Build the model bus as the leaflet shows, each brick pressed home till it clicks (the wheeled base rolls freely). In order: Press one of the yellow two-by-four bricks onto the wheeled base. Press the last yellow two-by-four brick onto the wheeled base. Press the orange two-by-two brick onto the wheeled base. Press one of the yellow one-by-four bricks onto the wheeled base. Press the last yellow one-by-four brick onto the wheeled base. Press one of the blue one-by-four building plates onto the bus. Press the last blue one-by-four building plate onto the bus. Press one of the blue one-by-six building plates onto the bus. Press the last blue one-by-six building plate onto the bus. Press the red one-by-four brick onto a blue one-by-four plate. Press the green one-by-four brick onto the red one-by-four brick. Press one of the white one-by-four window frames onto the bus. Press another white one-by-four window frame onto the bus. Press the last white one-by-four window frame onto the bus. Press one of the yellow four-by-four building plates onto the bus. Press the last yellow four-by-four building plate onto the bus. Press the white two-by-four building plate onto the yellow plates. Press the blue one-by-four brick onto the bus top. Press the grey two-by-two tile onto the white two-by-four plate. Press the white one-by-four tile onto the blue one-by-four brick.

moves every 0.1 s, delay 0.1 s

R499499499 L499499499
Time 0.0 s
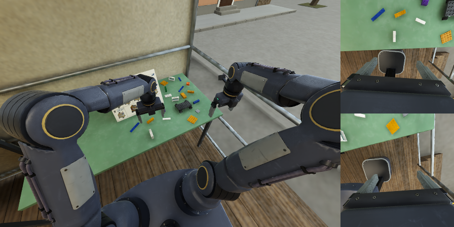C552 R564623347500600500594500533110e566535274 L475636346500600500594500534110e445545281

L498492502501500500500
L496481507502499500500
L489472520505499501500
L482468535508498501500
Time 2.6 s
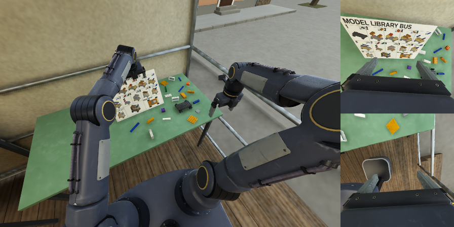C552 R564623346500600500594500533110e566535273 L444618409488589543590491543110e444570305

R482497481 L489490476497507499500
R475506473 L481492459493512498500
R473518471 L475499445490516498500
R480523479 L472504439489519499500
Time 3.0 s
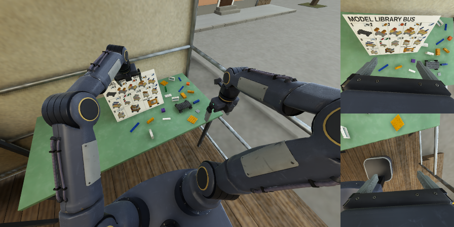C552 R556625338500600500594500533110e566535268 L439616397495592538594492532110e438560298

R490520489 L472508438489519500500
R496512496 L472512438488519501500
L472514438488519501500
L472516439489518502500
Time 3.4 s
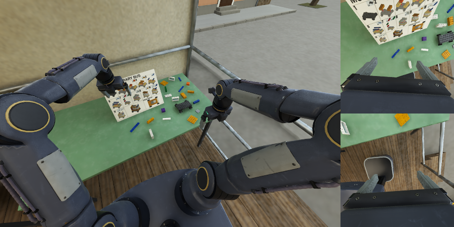C552 R552632334500600500594500534110e566535267 L427620372503597524600496506110e424548282

L471519439489518503500
L471523441489518503500
L473527445490517503500
L476532452492515503500
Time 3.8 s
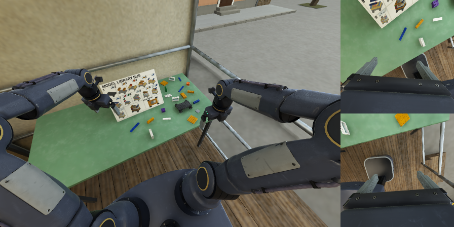C552 R552632335500600500594500533110e566535267 L415629347503600508598498480110e416544270

L482533463494511503500
L489529477496506502500
L495523488498503501500
L499513496499501501500
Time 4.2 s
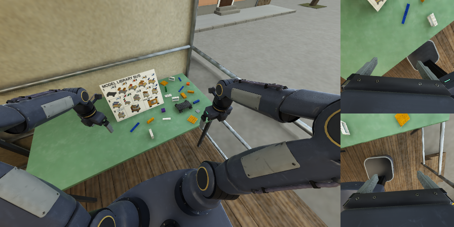C552 R552632335500600500594500533110e566535268 L409642334501600501594499467110e412543266

hold
hold
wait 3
R500499498 L500500500
hold
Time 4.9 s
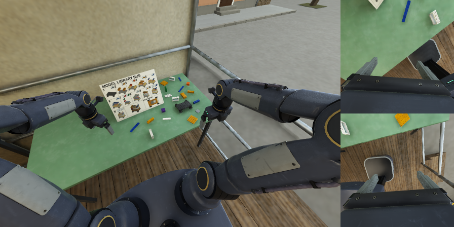C552 R552632335500600500594500533110e566535267 L409644334500600500594500467110e412544267

hold
hold
B502500497
B508499490
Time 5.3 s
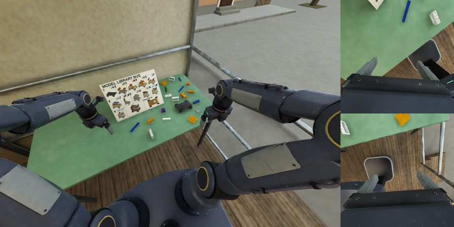C552 R552631334500600500594500533110e566535267 L409644334500600500594500467110e412544267

B518497479
B527495468
B536494457
B544492447
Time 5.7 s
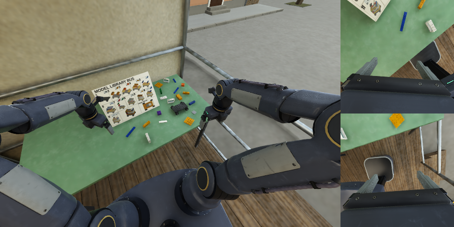C552 R552631335500600500594500533110e566535267 L409644334500600500594500467110e412544265

B551490440
B556489433
B561487427
B565486421
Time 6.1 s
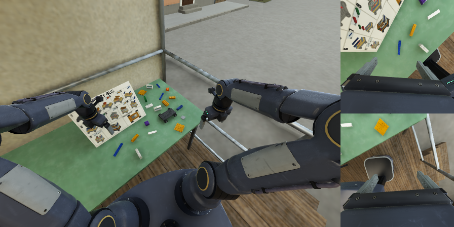C552 R552631335500600500594500533110e566535267 L409644334500600500594500467110e412544262

B566486421
R502499498 B568486418
B566486421
B565486421
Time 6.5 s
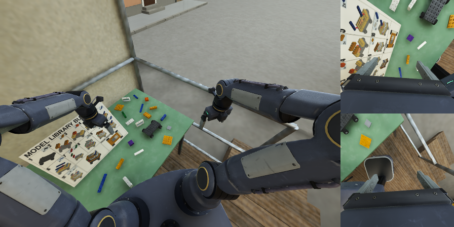C552 R552631335500600500594500533110e567535266 L409644334500600500594500467110e412544261

B560487428
B557488432
B549490441
B544492447
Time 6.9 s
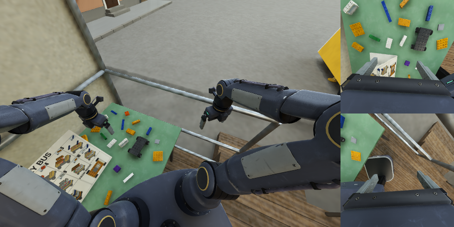C552 R552631334500600500594500533110e566535265 L409644334500600500594500467110e412544262

B535494458
B527495468
B517497479
hold
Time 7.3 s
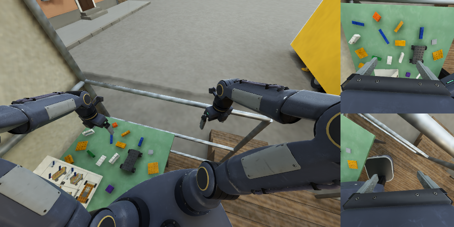C552 R553632334500600500594500533110e566535265 L409644333500600500594500467110e412544265

hold
hold
hold
hold
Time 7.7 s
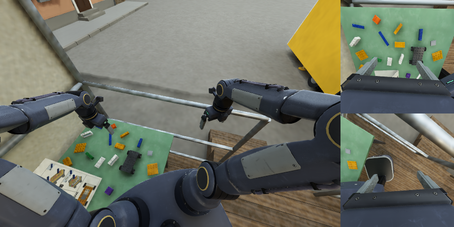C552 R552631334500600500594500533110e566535267 L409644334500600500594500467110e412544267

L502513500500499500500
L505527499500499500460
L506545499500498500500
L506556500500498500500
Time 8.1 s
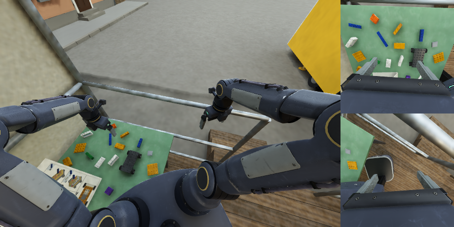C552 R552631334500600500594500533110e566535267 L410652334500600500595500468110e411546270

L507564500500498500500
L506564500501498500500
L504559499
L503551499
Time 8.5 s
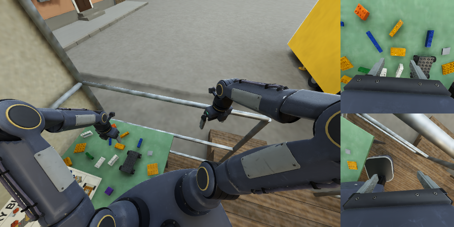C552 R552631334500600500594500533110e566535267 L412679334500600499596500471070e411556285

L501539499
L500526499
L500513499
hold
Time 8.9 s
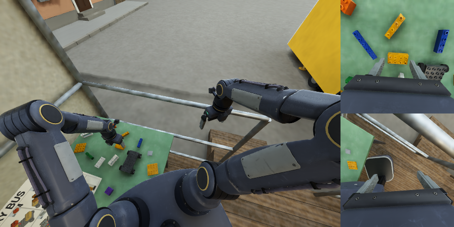C552 R552631334500600500594500533110e566535267 L413694334500600500596500471070e410567295

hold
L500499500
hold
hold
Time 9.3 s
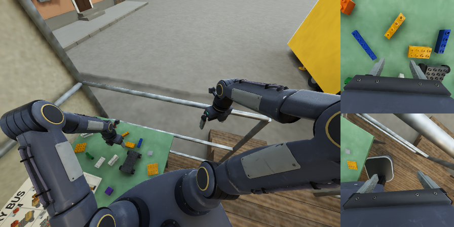C552 R552631334500600500594500533110e566535267 L413694334500600500596500471070e410567295

hold
hold
hold
L504495499500507500500
L508491500500515500468
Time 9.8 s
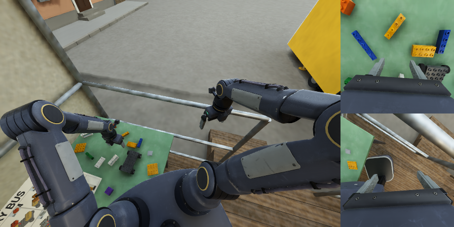C552 R552631334500600500594500533110e566535267 L413694334500600500595500470070e410567295

L512490501500525500500
L515493501500532500500
L517495501500537500500
L517497501500538500500
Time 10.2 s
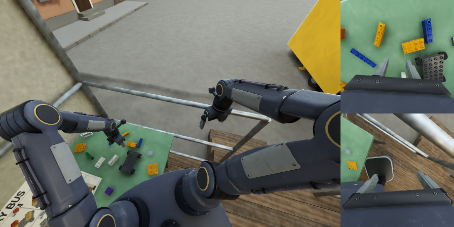C552 R552631334500600500594500533110e566535267 L418691335500600500576500435042e410566294

L517498501500538500500
L517499502500538500500
L517500502500538500500
L518501502500537500500
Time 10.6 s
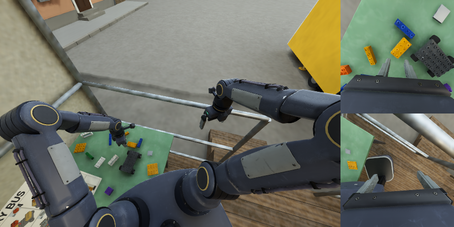C552 R552631334500600500594500533110e566535267 L426690336500600500529500404038e409567294

L516502501500534500500
L513504500500529500500
L509507500500521499500
L506509500500513499500
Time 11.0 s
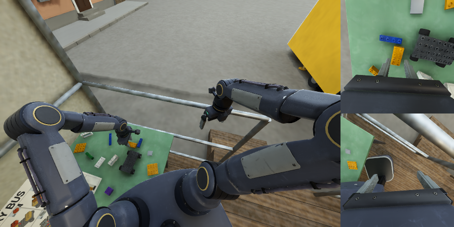C552 R552631334500600500594500533110e566535267 L432692337500600500483500401038e408570296

L503507500500506500500
hold
hold
R500499498
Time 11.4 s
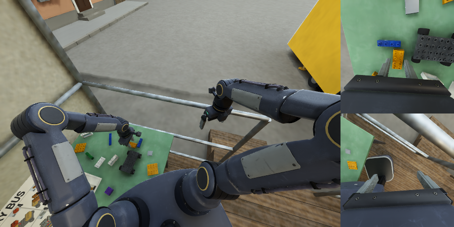C552 R552631334500600500594500533110e566535267 L433694337500600499475499403038e408573298

hold
hold
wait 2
L499503498
L499507498
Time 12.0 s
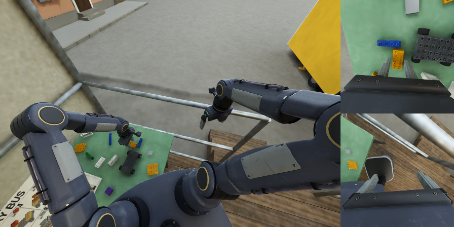C552 R552631334500600500594500533110e566535267 L433694337500600500475500403038e408573298

L499507498
L500505499
hold
hold
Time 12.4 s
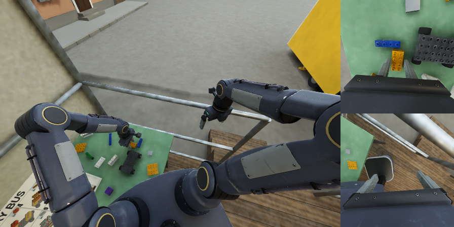C552 R552631334500600500594500533110e566535267 L433697337500600499475499403038e408574299

hold
L500499499501501500462
hold
L500500499500500500500
hold
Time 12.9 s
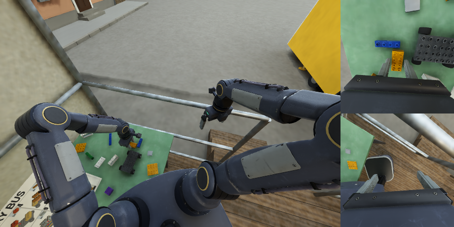C552 R552631334500600500594500533110e566535267 L433697337500600500474500403037e408574299

hold
hold
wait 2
L500487499
L501474496
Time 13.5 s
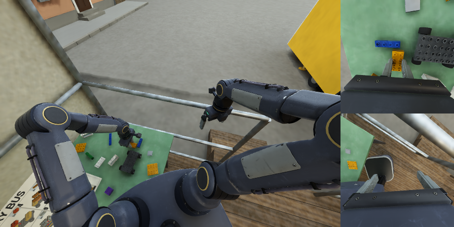C552 R552631334500600500594500533110e566535267 L433697336500600500475500403025e408574299

L506463485500501500500
L512462473
L517475465500502500500
L517495463
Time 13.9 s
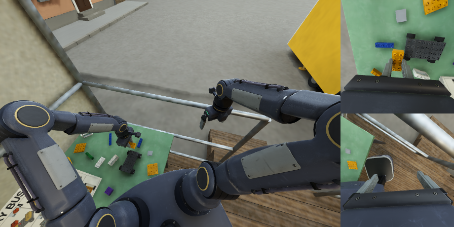C552 R552631334500600500594500533110e566535267 L436682329500600500474500404025e408563291

L512510472
L507513484500501500500
L503511493
L500506498
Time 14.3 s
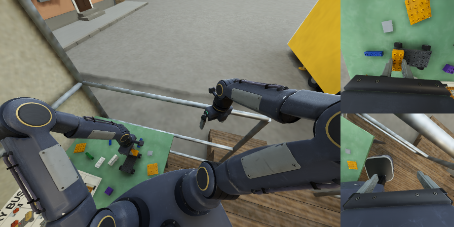C552 R552631334500600500594500533110e566535267 L441686319500600500472500404025e413560290

hold
L500500499
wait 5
L499500500500500499500
L499501500
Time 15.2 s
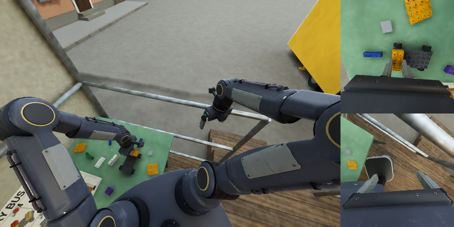C552 R552631334500600500594500533110e566535267 L441687319500600500472500404025e413561291

L499502499
L499502499
L500502499
L500502499
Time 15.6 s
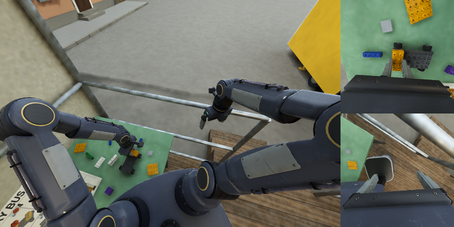C552 R552631334500600500594500533110e566535267 L440688319501600500472500404025e413561292

L500504499
L499506498
L499509497499500500500
L498511496
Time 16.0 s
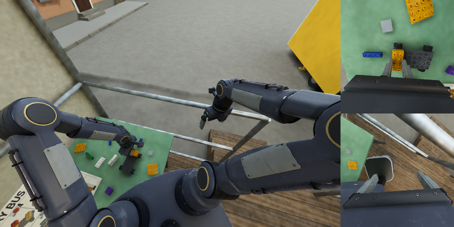C552 R552631334500600500594500533110e566535267 L440688320500600501472501404025e413562292

L498511496
hold
hold
hold
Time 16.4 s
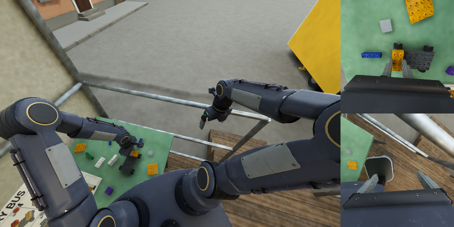C552 R552632334500600500594500533110e566535268 L440689320500600500472500404025e413562293

hold
L499504499
L500500500500499500510
L500499500500499500505
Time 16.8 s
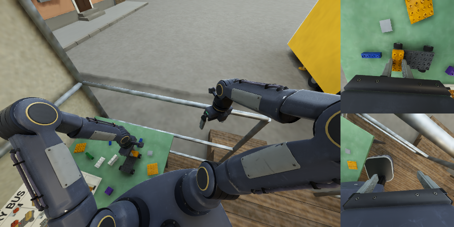C552 R552631334500600500594500533110e566535267 L440689320500600500472500404025e413562293

L500499499500500500500
hold
hold
hold
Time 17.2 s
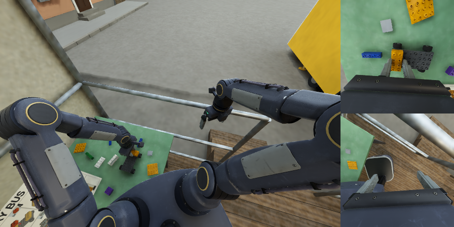C552 R552631334500600500594500533110e566535267 L441689320500600500472500404030e413562293

hold
L498486499
L494471500500499500540
L481460502500496500500
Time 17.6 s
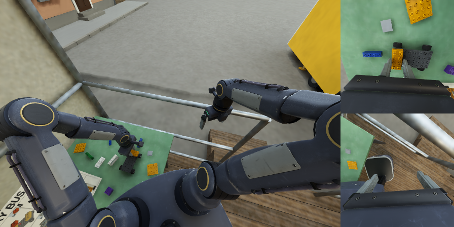C552 R552631334500600500594500533110e566535267 L440685319500600500472500404030e413561291

L466460503500493500500
L451465505500490500500
L444476504500488500500
L440485504500487500500
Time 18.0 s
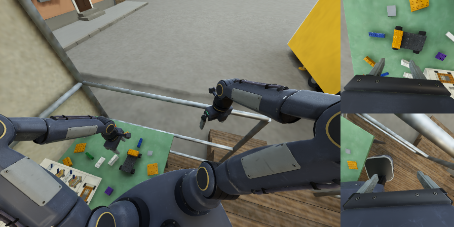C552 R552631334500600500594500533110e566535267 L424670322500600500484500401070e404553276

L439490503500486500500
L436494502500485500500
L437498500500484500500
L437502498500483501500
